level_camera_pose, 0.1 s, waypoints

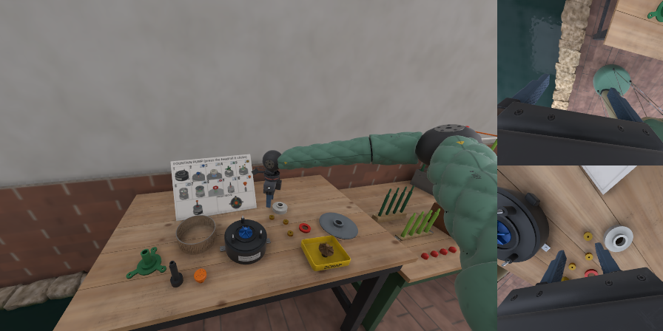R 102 513 669, 0 100 -1, 31 1 95, 56. L -632 298 105, 0 100 0, 98 0 22, 110. Base. Camera 640, 0 44 90, 100 0 0
R526628417500600499531501595056 L342575276500600500598500522110 B500500500

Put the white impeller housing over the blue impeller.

R530631421500600500531500595055 L342574276500600500598500521110
